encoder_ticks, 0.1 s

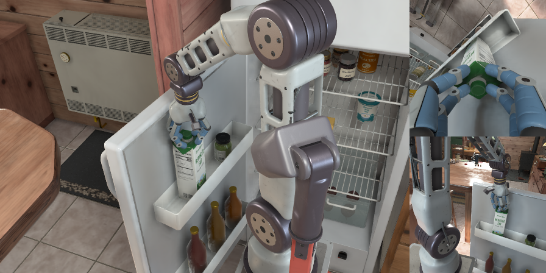R joints 31 -3 131 -5 43 -68, 587 -204 1094, 10 -13 -99, 76 65 -1, 22, tips 18 -19 146, 18 19 146, -18 21 147, -18 -20 147. Torso joints 436. Base. Camera 150 640 1852, 33 -71 -62, -92 -38 -6
2396,2013,3539,1994,2543,1276,22,18,-19,146,18,19,146,-18,21,147,-18,-20,147,436,0,0,2048

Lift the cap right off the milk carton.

2398,2012,3539,1998,2542,1254,16,18,-16,144,18,13,144,-18,13,144,-18,-11,144,436,0,0,2048
